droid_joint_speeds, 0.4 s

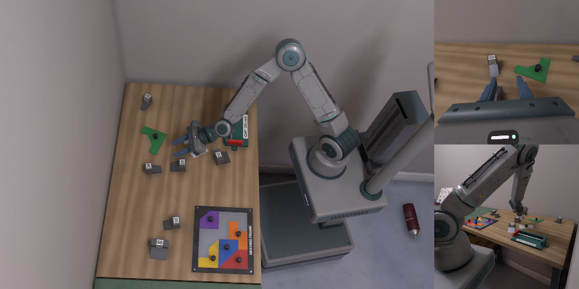R joints 58 47 50 121 15 -28 130, 650 -135 79, 82 -2 -57, -3 -100 -1, 43. Torso joints 526. Base. Camera 767 687 1581, -16 -47 -87, -98 19 8

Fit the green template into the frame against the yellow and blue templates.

[-0.10, 0.00, -0.21, -0.18, 0.37, -0.17, 0.02, 0.61, 0.000, 0.000, 0.000, 0.000]
